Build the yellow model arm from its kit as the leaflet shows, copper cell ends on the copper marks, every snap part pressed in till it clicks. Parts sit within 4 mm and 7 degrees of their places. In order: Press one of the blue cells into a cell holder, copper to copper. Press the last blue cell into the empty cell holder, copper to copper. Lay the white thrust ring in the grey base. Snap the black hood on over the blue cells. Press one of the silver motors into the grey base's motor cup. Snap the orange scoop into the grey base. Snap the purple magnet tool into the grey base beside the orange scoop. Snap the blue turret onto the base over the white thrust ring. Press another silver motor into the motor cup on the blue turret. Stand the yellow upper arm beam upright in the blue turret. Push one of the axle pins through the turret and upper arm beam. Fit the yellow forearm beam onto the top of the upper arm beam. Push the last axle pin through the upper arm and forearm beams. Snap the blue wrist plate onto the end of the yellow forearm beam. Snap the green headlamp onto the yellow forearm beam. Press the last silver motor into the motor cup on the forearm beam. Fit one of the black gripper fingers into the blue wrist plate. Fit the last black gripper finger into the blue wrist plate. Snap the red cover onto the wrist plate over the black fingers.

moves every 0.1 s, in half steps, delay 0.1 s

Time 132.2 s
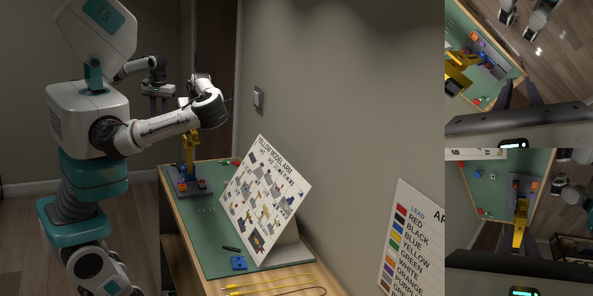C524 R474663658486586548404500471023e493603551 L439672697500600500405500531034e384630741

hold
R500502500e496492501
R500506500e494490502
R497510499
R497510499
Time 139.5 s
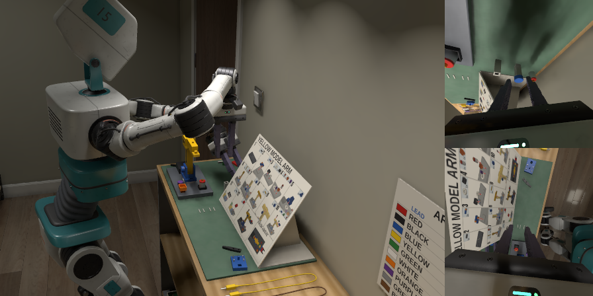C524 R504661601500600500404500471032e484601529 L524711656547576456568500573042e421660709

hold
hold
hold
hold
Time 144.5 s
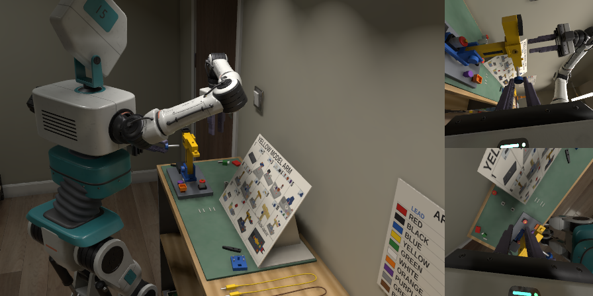C524 R495661657500600499427499431032e509601586 L449675653589500455500400500025e319677714

R501500497 L502500499 B500500527
B500500513
R501500497
L501500497
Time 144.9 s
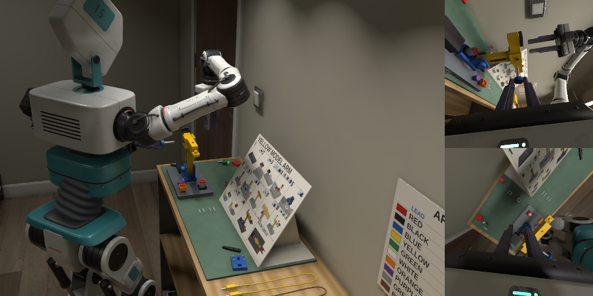C524 R492661664500600499432500426032e510601592 L446675657592500461500400500025e314677710

hold
hold
L515498506
L529498509
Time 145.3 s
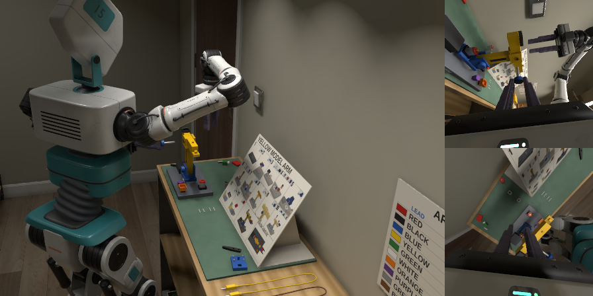C524 R492660664500600500432500427032e510601592 L446675657592500461500400500025e315678711

L530498507
L522500507500500500500
L512500504
hold
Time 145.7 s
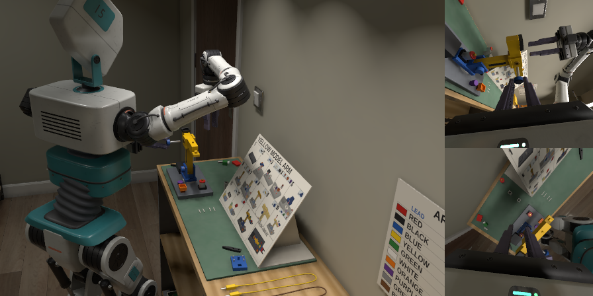C524 R492661664500600500432500427032e510601592 L452675659592500461500400500025e320677712

hold
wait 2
L502500499
L504500501500502500500
L509500501
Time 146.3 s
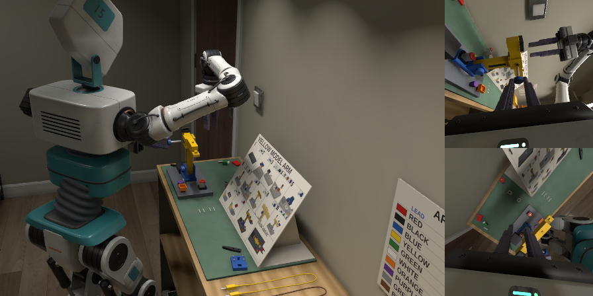C524 R492661664500600500432500427032e510601592 L452675658592500461500400500025e321677713

L511500502
L512498504
L510498505
L510500503
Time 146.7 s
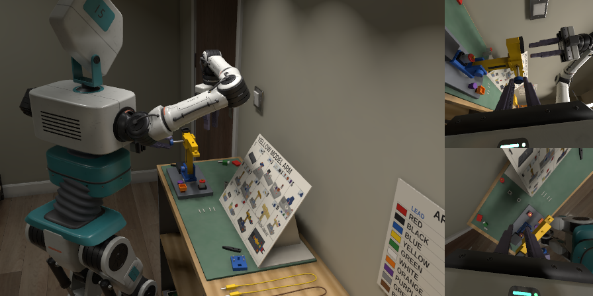C524 R492661664500600500432500427032e510601592 L455675659592500460500400500025e323676714

L511500502
L511500502
L510500503
L508500504
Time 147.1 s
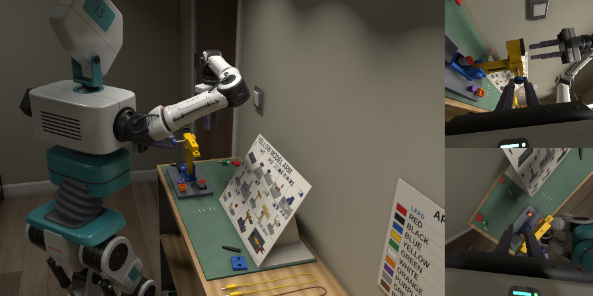C524 R492661664500600500432500427032e510601592 L457675660592500460500400500025e326676714

hold
hold
hold
hold
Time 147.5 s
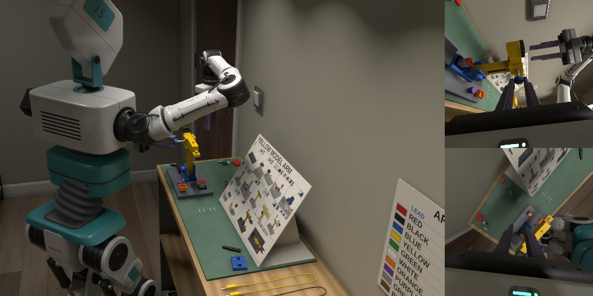C524 R492661664500600500432500427032e510601592 L458675660592500460500400500025e326676714

L503500501
L507500502
L509500501
L510500503
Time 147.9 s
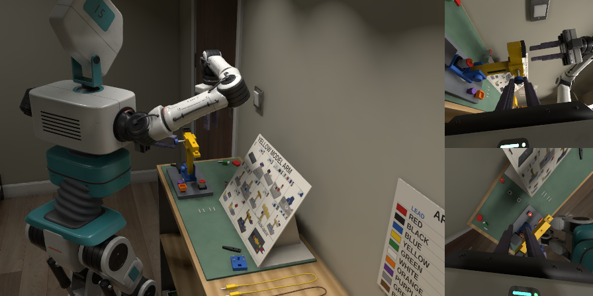C524 R492661664500600500432500427032e510601592 L459675660592500460500400500025e327676715

L510500505
L512500504
L512500504
L510500503
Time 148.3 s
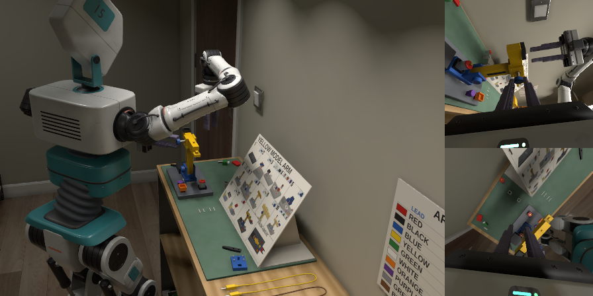C524 R492660664500600500432500427032e510601592 L461675661592500460500400500025e329675715

L512500504
L515500506
L516500505
L515500506
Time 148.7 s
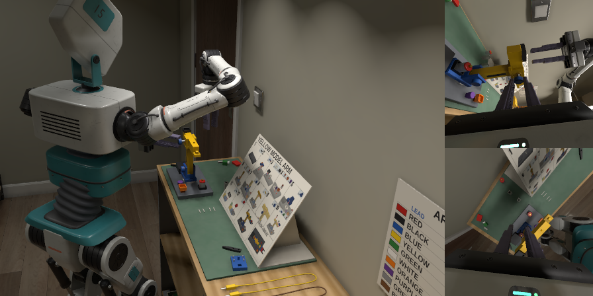C524 R492660664500600500432500427032e510601592 L463675661592500460500400500025e331674716

L515500506
L515500506
L515500506
L514500504
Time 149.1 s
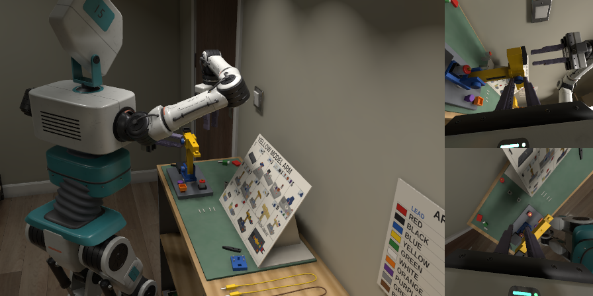C524 R492660664500600500432500427032e510601592 L465675662592500460500400500025e333674716

L512500504
hold
L505500502
L501500502
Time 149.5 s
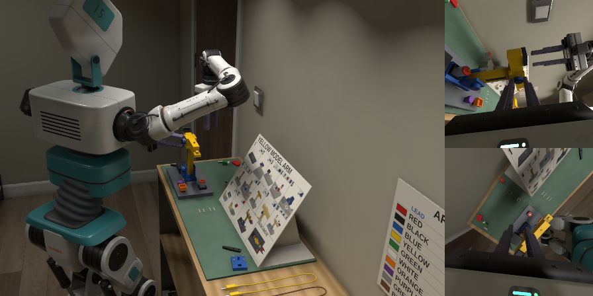C524 R492660664500600500432500427032e510601592 L466675662592500460500400500025e334673716

L498500501
L496500499
L496500499
hold
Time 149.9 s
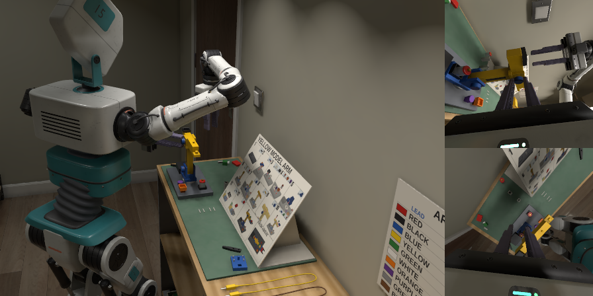C524 R492661664500600500432500427032e510601592 L465675662592500460500400500025e333674716

hold
L499500498500500500515
L499500498500500500509
hold
hold
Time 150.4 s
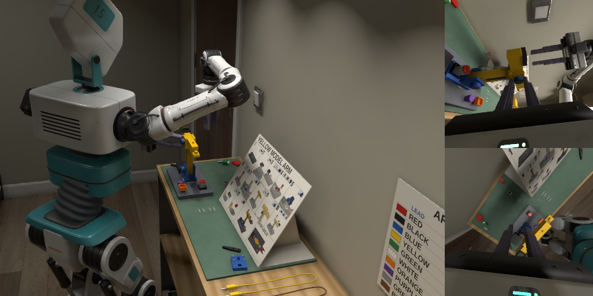C524 R492661664500600500432500427032e510601592 L465675662592500460500400500025e333674716

hold
hold
R500502500500500500528 L498500501
R510514499 L482500496501500502500
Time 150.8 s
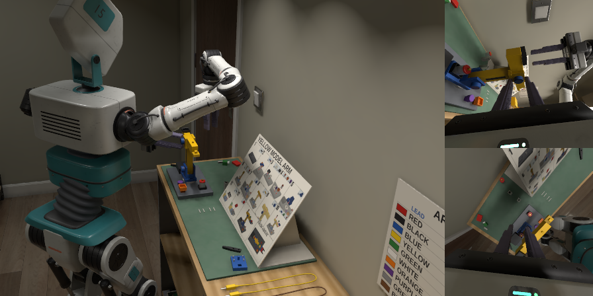C524 R492661664500600500432500427032e510601592 L465675662592500460500400500034e332674716

R523530494500498500500 L459500493500500506500
R533542491 L436498511495498523500
R537546491500498500500 L419498536490494539500
R530538494 L420496549490492546500e430372537
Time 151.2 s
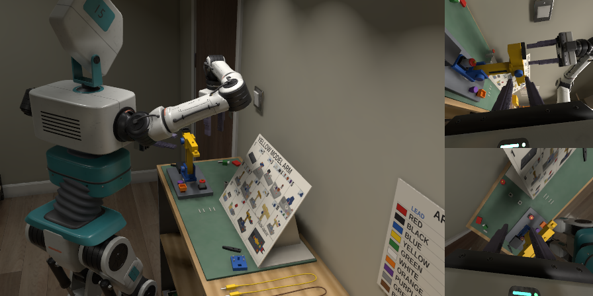C524 R498668663500600500433499426060e513606589 L454674664592510462512401502034e320664719

R518524496 L427496551490492544500e436370524
R511514496 L428494555492490543500e442364509
L422494561491488548500e441372495
Re500500500 L417492565490486550500e440404479
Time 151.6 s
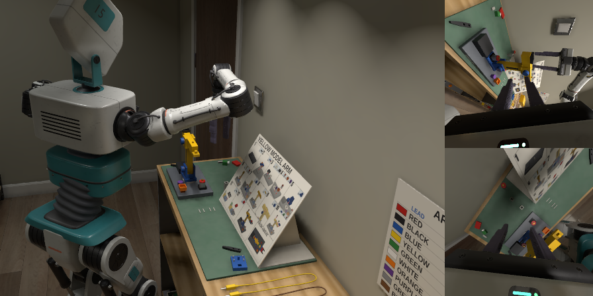C524 R501673662500600499433499426060e513609588 L437673676587538467544411511034e306637721

L414490564492484549500
L414488564494482549500
L415488565494482551500
L413486566494480551500
